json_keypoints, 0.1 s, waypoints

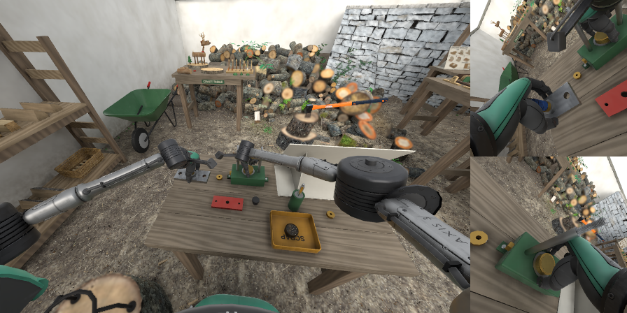R 616 -7 71, 0 -17 -99, 100 -2 1, 59, tips 15 10 125, 24 84 125, 7 84 125, -10 41 65, -22 40 58. L 497 214 146, 0 16 -99, -100 2 1, 47, tips 13 -16 124, 25 -78 126, 7 -79 126, -10 -43 56, -22 -42 51. Base. Head 5 40. Camera 102 8 610, 74 7 -67, 9 -100 0
{"right": {"points": [615.8, 13.1, 189.7, 576.5, -6.2, 71.1, 655.8, -7.7, 71.6], "thumb": [15.0, 9.7, 124.7], "index": [23.9, 84.1, 125.2], "middle": [6.5, 83.9, 125.3], "ring": [-10.0, 41.4, 64.7], "little": [-21.8, 39.7, 57.8]}, "left": {"points": [497.5, 194.5, 264.3, 463.5, 214.5, 146.1, 530.7, 213.3, 145.7], "thumb": [12.8, -16.3, 124.3], "index": [25.3, -78.1, 125.5], "middle": [7.1, -78.8, 126.0], "ring": [-10.1, -43.4, 56.2], "little": [-22.1, -42.1, 51.2]}, "base": [0.0, 0.0, 0.000], "head": [0.089, 0.696]}

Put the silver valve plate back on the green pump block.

{"right": {"points": [614.9, 13.1, 220.3, 575.7, -6.2, 101.7, 655.1, -7.7, 102.3], "thumb": [15.1, 9.9, 124.7], "index": [23.9, 83.9, 125.2], "middle": [6.5, 84.2, 125.3], "ring": [-10.0, 41.2, 64.4], "little": [-21.4, 38.6, 59.6]}, "left": {"points": [496.9, 194.1, 266.8, 470.0, 214.0, 148.5, 523.2, 213.0, 148.3], "thumb": [19.6, -63.3, 105.3], "index": [22.4, -54.5, 119.6], "middle": [5.2, -53.7, 116.8], "ring": [-10.3, -42.7, 56.0], "little": [-21.2, -40.8, 52.0]}, "base": [0.5, -0.1, 0.000], "head": [0.107, 0.697]}
